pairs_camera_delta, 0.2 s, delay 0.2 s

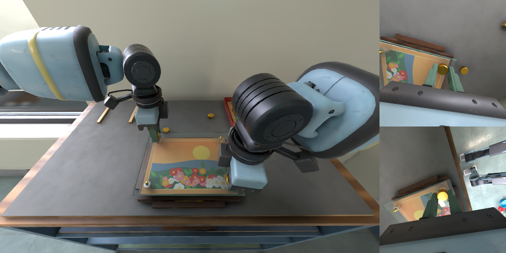R 100 126 322, 1 71 70, -15 69 -70, 25. L -105 25 426, -2 72 69, -4 -69 72, 25. Base. Head 0 44. Camera 396, 0 -72 -70

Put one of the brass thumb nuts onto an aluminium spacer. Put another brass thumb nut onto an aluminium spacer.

R: position x=+0 y=+1 z=+1 rotation rx=+0.0 ry=+8.6 rz=+8.4 grip=-10 | L: position x=+0 y=+1 z=+1 rotation rx=+0.0 ry=+9.0 rz=+8.7 grip=-10 | base forward=+0 left=+0 turn_left=+0.0 | head pan=-0.1 tilt=+0.0
